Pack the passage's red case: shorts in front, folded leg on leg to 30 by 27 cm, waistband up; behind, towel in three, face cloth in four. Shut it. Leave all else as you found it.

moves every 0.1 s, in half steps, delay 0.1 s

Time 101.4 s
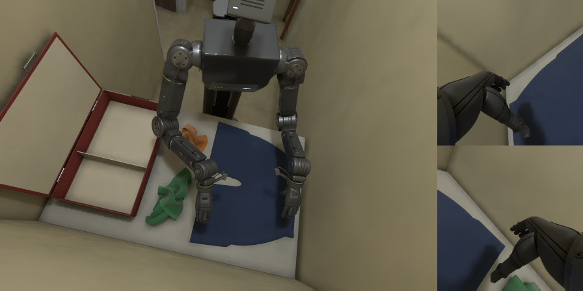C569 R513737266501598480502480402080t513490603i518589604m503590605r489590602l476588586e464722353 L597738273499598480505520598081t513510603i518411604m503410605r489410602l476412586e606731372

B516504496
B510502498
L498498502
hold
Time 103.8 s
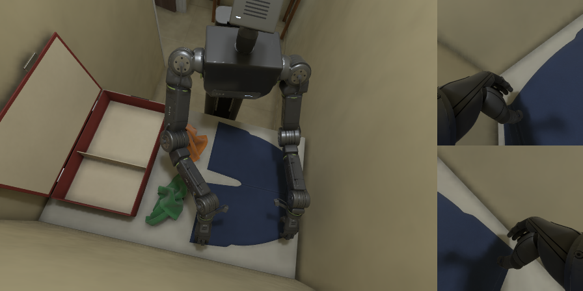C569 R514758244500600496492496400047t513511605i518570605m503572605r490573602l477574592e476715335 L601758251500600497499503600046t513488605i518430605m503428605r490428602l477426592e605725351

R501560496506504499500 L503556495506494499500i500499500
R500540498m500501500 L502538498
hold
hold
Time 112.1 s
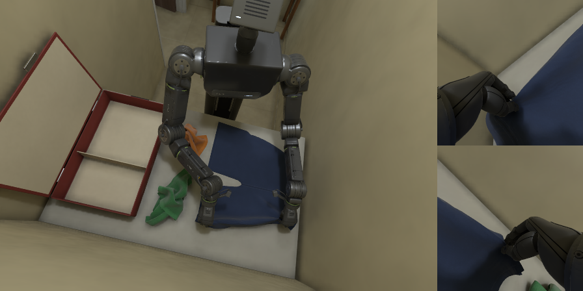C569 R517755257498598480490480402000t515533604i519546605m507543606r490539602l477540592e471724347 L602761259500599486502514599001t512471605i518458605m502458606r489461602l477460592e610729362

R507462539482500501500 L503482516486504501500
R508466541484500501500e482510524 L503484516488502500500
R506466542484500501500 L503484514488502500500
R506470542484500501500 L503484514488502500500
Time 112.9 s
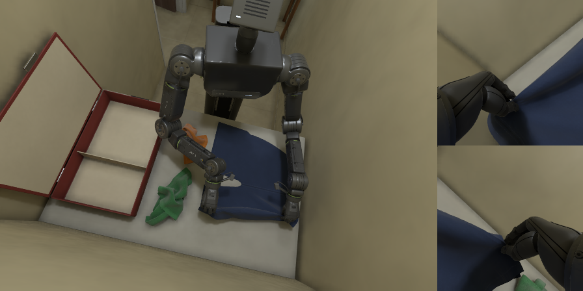C569 R519744269496593463491463408000t515533604i519546605m507543606r490539602l477540592e467728356 L602756262498596473505527596001t512471605i518458605m502458607r489461602l477460592e613731370

R504480530490500500500e503514524 L502494510494502499500
R502486522
L501496504
L501498504498500500500
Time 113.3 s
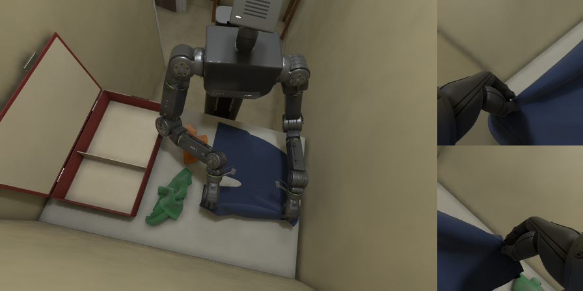C569 R520741273496591458491458410000t515533604i519546605m507543606r490539602l477540592e466730360 L603755263498595470506530595001t512471605i518458605m502458607r489461602l477460592e614732372

hold
L498498502
hold
B497501500
B488503500
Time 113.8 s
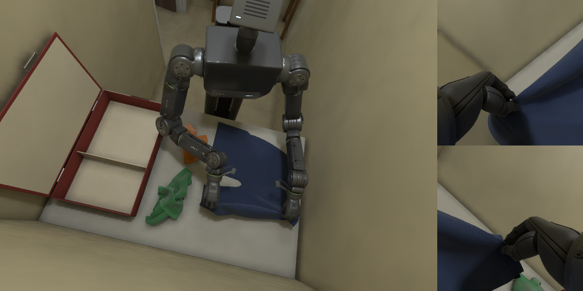C569 R520741273496591458491458410000t515533604i519546605m507543606r490539602l477540592e467730360 L603755264497595469506531595001t512471605i518458605m502458607r489461602l477460592e614732372

B474505500
B461508500
B451511500
B444513500
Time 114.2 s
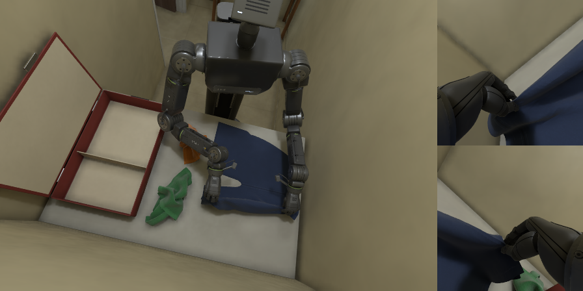C569 R522742282496591459491458410000t515533604i519546605m507543606r490539602l477540592e468730370 L604756273498595470506530595001t512471605i518458605m502458607r489461602l477460592e616732383

B440513501
B439513501
B442513500
B448512500
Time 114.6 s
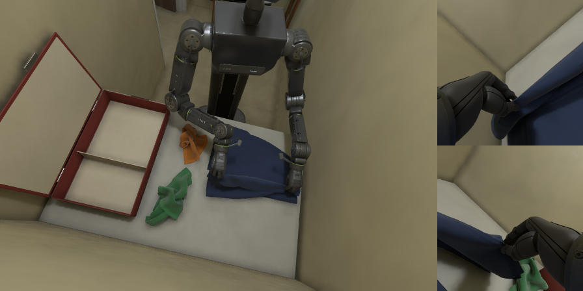C569 R528741308496591458491458410000t515533604i519546605m507543606r490539602l477540592e474730395 L610755299497595469506531595001t512471605i518458605m502458607r490461602l477460592e621732408

B456510500
B467507500
B480504500
hold
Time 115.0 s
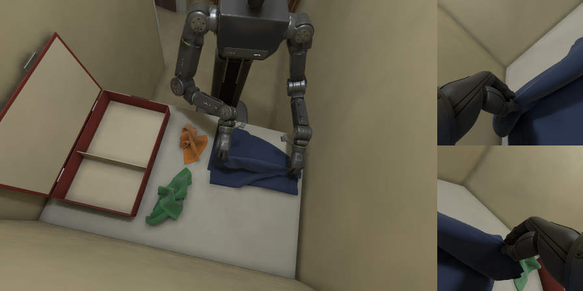C569 R532741328496591458491458410000t515533604i519546605m507543606r490539602l477540592e478730414 L615755319497595469506531595001t512471605i518458605m502458607r490461602l477460592e625732427

hold
hold
hold
hold
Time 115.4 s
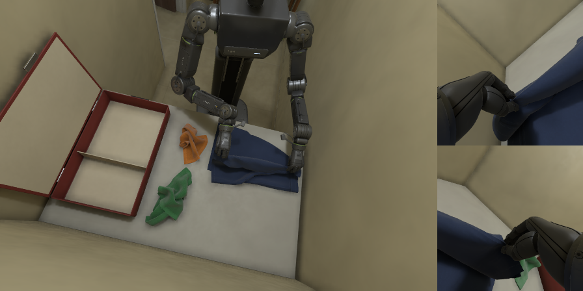C569 R532742329496591459491458410000t515533604i519546605m507543606r490539602l477540592e478730416 L615756319498595470506530595001t512471605i518458605m502458607r490461602l477460592e626732429

hold
hold
hold
hold
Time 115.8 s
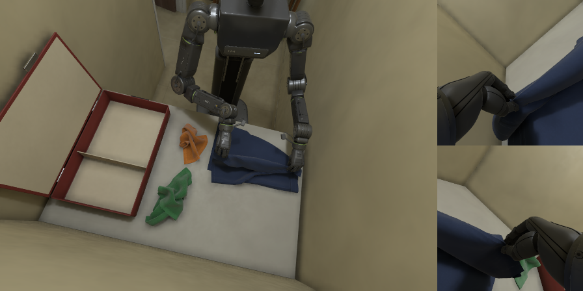C569 R532741330496591458491458410000t515533604i519546605m507543606r490539602l477540592e478730416 L615755320497595469506531595001t512471605i518458605m502458607r490462602l477460592e626732429

hold
hold
R500502512 L498500502
R504506522e510512522 L498502502
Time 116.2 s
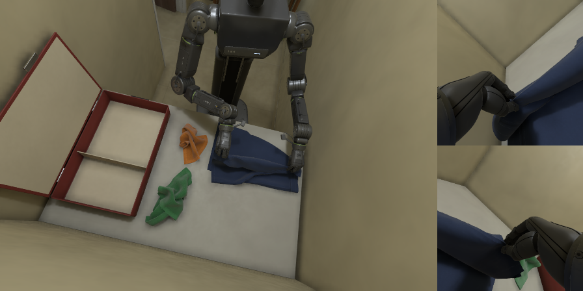C569 R532741329496591458491458410000t515533604i519546605m507543606r490539602l477540592e478730416 L615755320497595469506531595001t512471605i518458605m502458607r490462602l477460592e626732429

R506510529498500500500e520520539 L499504504498502500500
R507510535e528524552 L501504504
R507512539498502500500e531524557 L501506506
R506516544498502500500e522520553 L501506506498502498500
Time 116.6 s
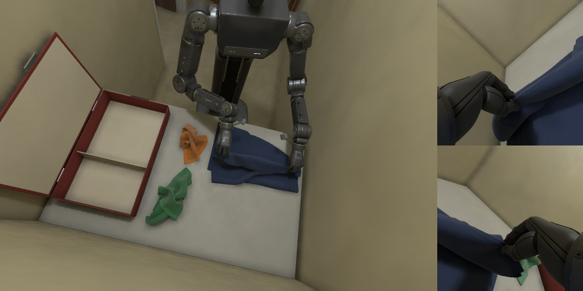C569 R533743333496591458491458410000t515533604i519546605m507543606r490539602l477540592e481733421 L615756320497595469507531595001t512471605i518458605m502458607r490462602l477460592e626732429

R506518544 L499508504498502498500
R507520546498502500500 L499508504
R509520545496502501500 L499508504498502500500
R509522547 L499510506498502500500
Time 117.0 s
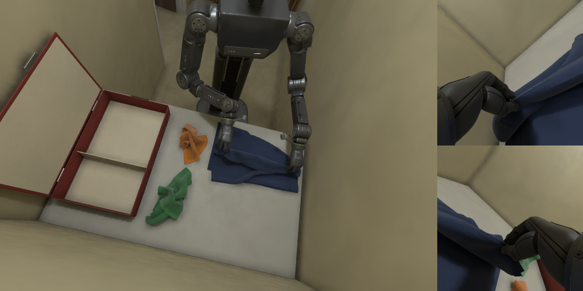C569 R534746340495590457490457410000t515533604i519546605m507543606r490539602l477540592e483736429 L615758321497595468508532594001t512471605i518458605m502458607r490462602l477460592e626732430

R509524547 L501510506496504501500
R507524546498502500500 L499510506
R506526544498502500500 L499512506
R508526543 L499512506498502498500
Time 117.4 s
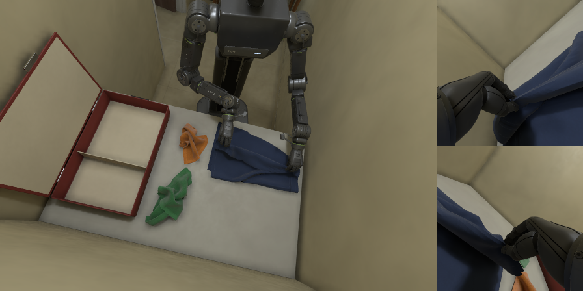C569 R536749346495590456490456411000t515533604i519546605m507543606r490539602l477540592e483737436 L615759321496594467509533594001t512471605i518458605m502458607r490462602l477460592e627732431

R508528541498502500500 L501512504498502498500
R507528539 L501510504498504498500
R507528535 L501510504496504501500
R507530535 L499512506
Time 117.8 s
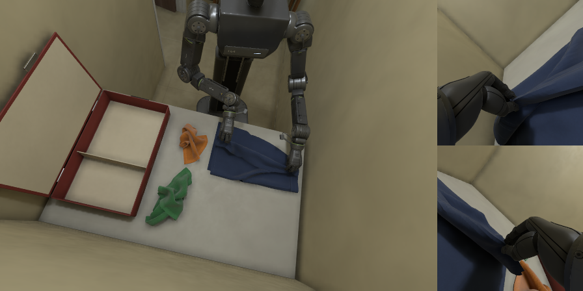C569 R537754353494589455489454412000t515533604i519546605m507543606r490539602l477540592e484737442 L615762322496594466510535593001t512471605i518458605m502457607r490462602l477460592e627732432

R504530532498502500500e494500520 L499512506
R504528530 L499510506498502500500
R503526528 L501510504
R503526526 L501508504498502500500
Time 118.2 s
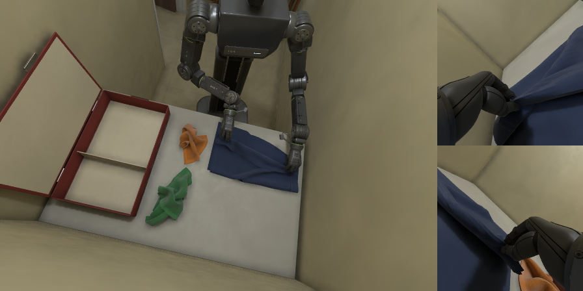C569 R538759358493589454488454412000t515533604i519546605m507543606r490539602l477540592e483738446 L615764322495593464512536593001t512471605i518458605m502457607r490462602l477460592e628732433

R502526522 L501508504498502500500
R504522520 L499508504
R503520516 L499508504
R503518516 L499508504
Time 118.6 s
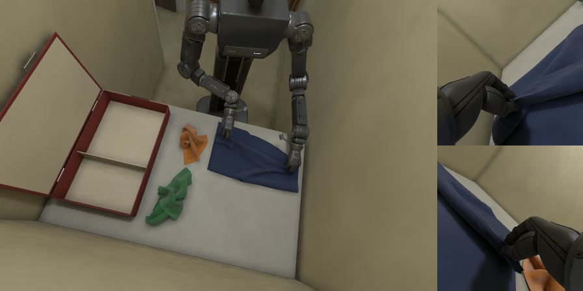C569 R539763362493588454488453412000t515533604i519546605m507543606r490539602l477540592e483737448 L615765323495593463512537592001t512471605i518458605m502457607r490462602l477460592e629732434

R500512510
R499506506 L498500502498500500500
L498498502
R498500502
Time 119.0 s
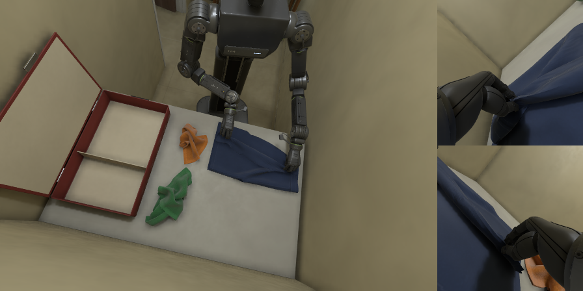C569 R539765364493589454488454412000t515533604i519546605m507543606r490539602l477540592e483737450 L615766323495593463513537592001t512471605i518458605m502457607r490462602l477460592e629732434

hold
hold
R499498504502500500500t502530483i498484492m497490494r500502501l499502500 L500498502504502499500t505465482i497518491m502510494r500498501l499498500
R499498506506500499500t500512494i499497497m497502498r499508501l498508501 L501498504506502499500t503483493i499502498m501496498r499488502l498489502
R500498508510500498500t499489500i500513500m499514500r498522501l498523501 L501498506510500498500t501507499i500483501m502480501r499479502l498480501
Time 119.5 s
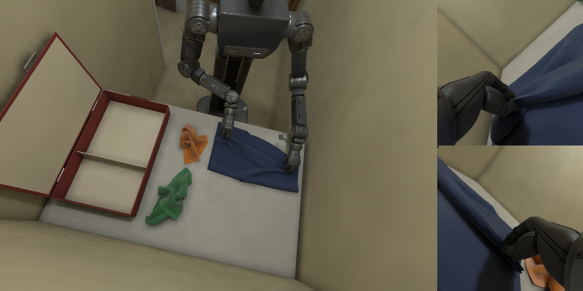C569 R539766364493589454488454412000t514533604i517547605m505543606r490539602l477541592e483737450 L615766323494593463513537592001t512471605i518458605m501458607r490461602l476460592e629732434

R501498508512498498500t500479501i502517500m501518501r499521500l500525499 L501498508510500498500t501516500i500481500m502480500r500477500l501476500
R501498508512498498500t499476501i501517500m501516500r501515500 L500498508510500498500t500521501i499479499m502486499r501486499
R501500508512498498500t499486501i501509500m500511500r502509499 L500498508510500498500t500513500i499488499m501492498r501493498
R500498508512498498500t500496500i501502500 L500498508512500498500r500496499l501497499
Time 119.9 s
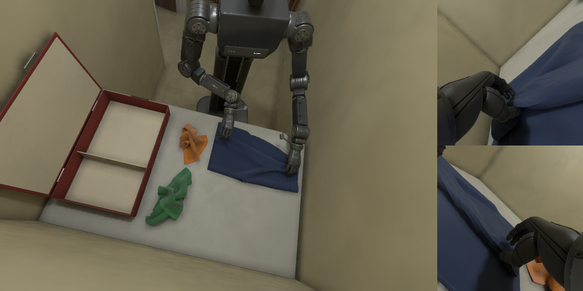C569 R540766365494591460488459409031t513517604i517563605m503560606r488561603l476565592e483737450 L616766324495595468513532594031t513483605i518440606m503438606r489438603l476436593e630731434

R500498508512498498500l501501500 L501498506512500498500t500501500i500499500m500498500
R500498508512498498500t500501500 L501498506512500498500t500499500r500498500
R500500508512498498500 L499498506510500498500t500499500
R500500508512498498500 L500498508510500498500
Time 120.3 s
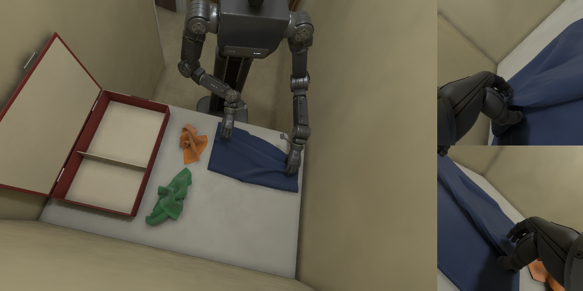C569 R540766366496594466489465407040t513513604i518565605m503565605r490565602l477568592e483738450 L616766325496597474514526596041t513487604i517434605m503434605r489435602l477433592e630731432

R501500508512498498500 L500498508510500498500
R500498508512500500500 L501498508510500498500
R500498508510500500500 L501498506510500498500
R501498506508500499500
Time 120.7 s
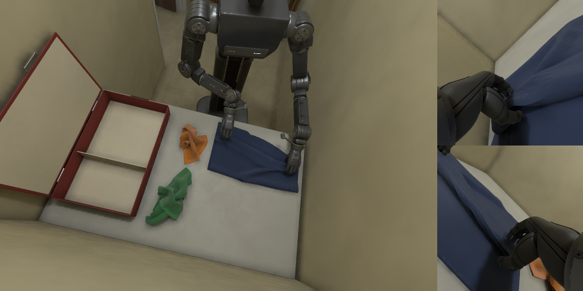C569 R540766367497596472489472405040t513513605i518565605m503565605r490565602l477568592e484738449 L616766326497598480514521597040t513487604i517434605m503434605r489434602l477433592e631730431

L499498504
hold
hold
hold
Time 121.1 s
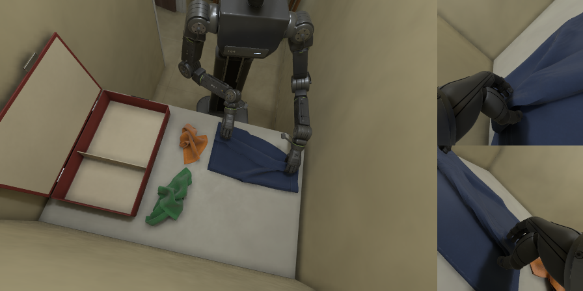C569 R540766368498597475489475404040t513513605i518565605m503565605r490565602l477568592e484738449 L616766327498598483514518597040t513487604i517434605m503434605r489434602l477433592e631730431

R500498498500498500500t500498500i500503500m500503500r500503500l500502500 L496496501502502500500t500503500i500497500m500497500r500497500l500496500
R501496496502498500500t500492500i500508500m500508500r500509500l500508500 L494494501t500509500i500492500m500492500r500491500l501493500
R503494493504498499500t500487500i500513500m500513500r500514500l500512498 L492492500t500514500i500487500m500486500r500486500l501490499
R504492491504498501500t500483500i500516500m500516500r500514500l500513496 L490490500502500500500t500517500i500484500m500483500r500486500l500489497
R504492491504496501500t500483499i500513500m500517500r500516500l500511495 L490490500504500499500t500516499i500487500m500484500r500484500l499487494
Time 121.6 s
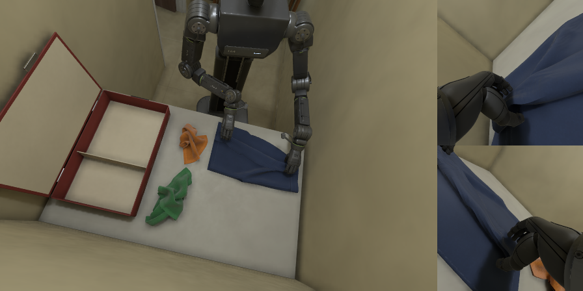C569 R541765367498597476490476403054t513506605i518573605m503573606r490574602l477576591e485738448 L616766327498599483515517597055t513494604i517426605m503427606r489426602l477425592e631730430

R504492489504496501500l499508496 L488490500
R506492489506496499500i500505499 L488492500504502499500i500495499
R508492488506496499500l500502499 L486492501
R508492488506496499500 L486490501504502499500
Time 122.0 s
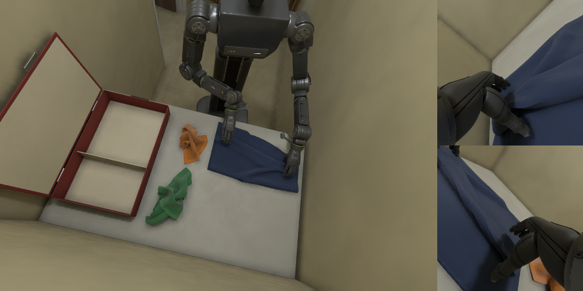C569 R542764366498598479492479403080t513490603i518587605m503589606r490589602l476587586e486738446 L614765327498599485515515598081t513510603i518413605m503411606r489410602l477415587e630730429

R510492488506496499500 L484490501504500499500
R510494488506496499500 L484492503504500499500
R512494486506494501500 L484494503504500499500
R512496486506494501500 L484494503504502499500
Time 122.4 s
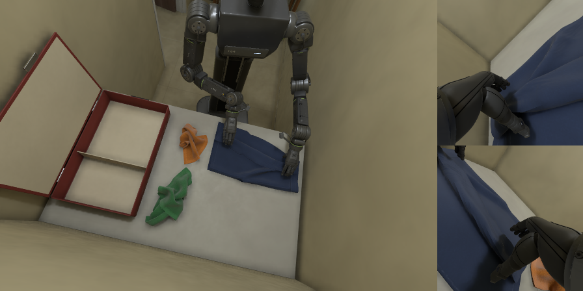C569 R543763363499598482494482402080t513490603i518589604m503590606r490590602l476588586e487738443 L612764327498599488516513598081t513510603i518411604m503411606r489410602l477415587e630730428

R513496483508496500500 L482496503504502499500
R515498483508496499500 L482498503506502499500
R519498482508498499500 L481500506
R521502482508498499500 L479500506506500499500
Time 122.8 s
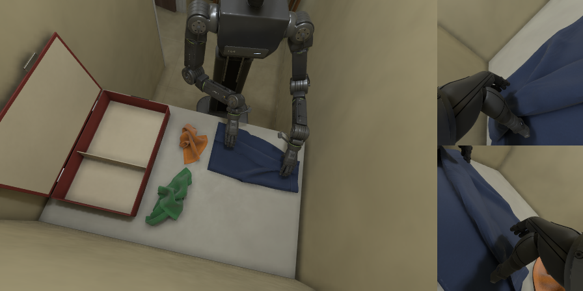C569 R546763361499599487496487401080t513489603i518589604m503590606r490590602l477588586e490738439 L609763327499599490516510598081t513510603i518411604m503411606r489410602l477415587e629730427

R523502479506498499500 L477500506
R525502479506498501500 L474500505506500499500
R525502479506498501500e524494465 L474502505506502499500
R525502479508498500500 L476502504506502499500
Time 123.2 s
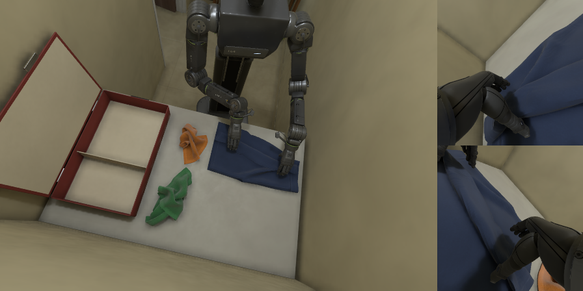C569 R549764357500600491498491400080t513489603i518589604m503590606r490590602l477588586e494738435 L606764328499600493516507598081t513510603i518411604m503411606r489410602l477415587e627731426

R523504481508496499500 L479504506506502499500
R521504484508496499500 L481504506
R518504486506498499500 L483504505504500499500
R512504490506498499500 L487504505504500499500
